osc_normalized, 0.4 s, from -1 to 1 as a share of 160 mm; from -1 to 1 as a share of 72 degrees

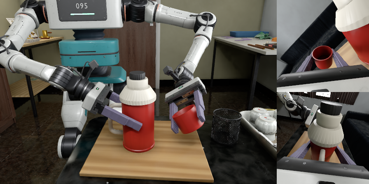R 506 214 107, 9 87 -49, 99 -10 0, 99. L 585 348 125, 95 -18 -24, -29 -78 -56, 70. Base. Camera 1090 196 391, -95 3 -32, 4 100 -2

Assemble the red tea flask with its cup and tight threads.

[0.000, 0.000, 0.000, 0.000, 0.000, 0.000, -0.40, -0.031, -0.100, 0.343, 0.388, -0.233, -0.202, 0.06, 0.000, 0.000, 0.000]
